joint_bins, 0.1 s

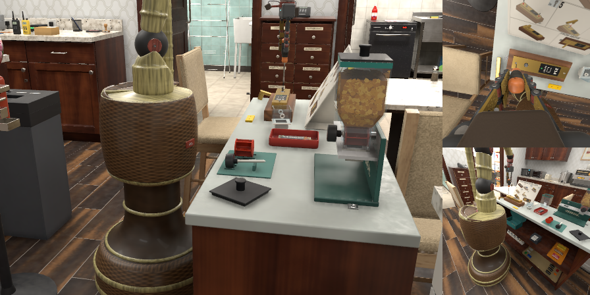R joints -48 8 23 84 0 64 16, 416 434 1015, 0 0 -100, 53 -85 0, 31. Torso joints 117. Base. Camera 1109 -1416 1241, -45 83 -33, 88 48 0

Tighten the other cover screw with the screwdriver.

129 127 127 128 128 130 109 0 128 128 128 128
